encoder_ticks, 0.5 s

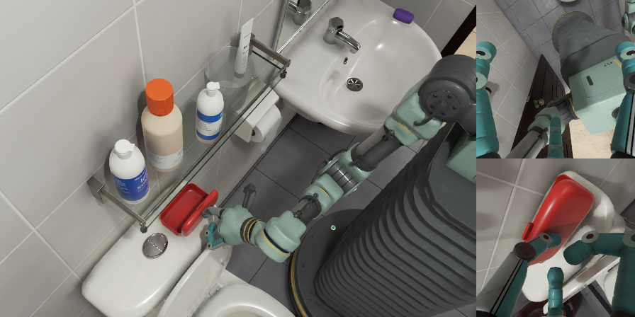R joints 8 11 8 104 96 125 25, 389 -501 884, 0 -76 -65, 0 65 -76, 9, tips 0 0 146, 16 9 109, -17 10 108. L joints 153 21 -97 83 -88 144 -76, 307 87 1505, 0 0 -100, 0 -100 0, 142, tips 0 82 147, 71 -41 147, -71 -41 147. Torso joints 482. Camera 726 -290 1955, -42 -20 -88, -59 80 10
2141,2172,2141,3229,3144,3474,2329,9,0,0,146,16,9,109,-17,10,108,3790,2286,943,2997,1045,3681,1178,142,0,82,147,71,-41,147,-71,-41,147,482

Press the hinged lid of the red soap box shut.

2149,2252,2190,3182,3285,3428,2350,10,0,0,147,16,9,109,-17,10,109,3790,2286,944,2998,1045,3681,1179,142,0,82,147,71,-41,147,-71,-41,147,483
